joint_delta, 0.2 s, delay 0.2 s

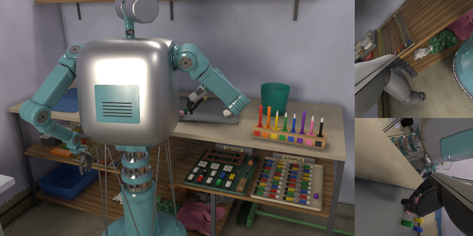R joints 21 44 -18 111 91 -89 -113, 385 -201 822, 34 35 -87, -72 69 0, 2, tips 15 34 124, 16 59 125, 7 44 64. L joints -45 24 -1 105 10 -27 15, 111 323 564, -26 0 -97, -97 0 26, 46, tips 15 -16 124, 21 -77 125, 4 -77 125. Torso joints 268. Base. Camera -1258 -467 1456, 91 19 -38, 19 -98 -4

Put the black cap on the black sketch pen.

R381596688593580529596498t501509497i501491497m500501499 L502500499496500501500501t500500500i500500500m500500500 T501 B500500500
